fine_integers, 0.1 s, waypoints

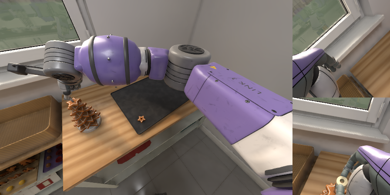R 459 266 226, -9 40 -91, 97 23 0, 8, tips 18 30 107, 18 62 108, 6 44 65, -10 42 58. L 441 447 345, 0 0 -100, -99 -17 0, 96, tips 15 12 123, 21 -106 124, 4 -106 125, -13 -107 122. Base. Camera 142 -10 508, 68 -9 -73, -13 -99 0
45899,26595,22588,-17353,-21805,-3687,791,1798,3030,10652,1808,6208,10810,615,4433,6521,-1000,4212,5777,44069,44704,34536,24026,-20196,66,9600,1508,1203,12308,2107,-10568,12423,401,-10621,12530,-1251,-10690,12154,0,0,0

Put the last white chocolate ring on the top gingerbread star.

45998,27490,21759,-17368,-21810,-3725,446,1719,3238,10560,1879,5795,10611,617,4421,6586,-1004,4194,5906,44026,44756,34511,24024,-20195,73,9600,1508,1203,12307,2107,-10568,12423,401,-10621,12530,-1251,-10690,12154,4,1,0
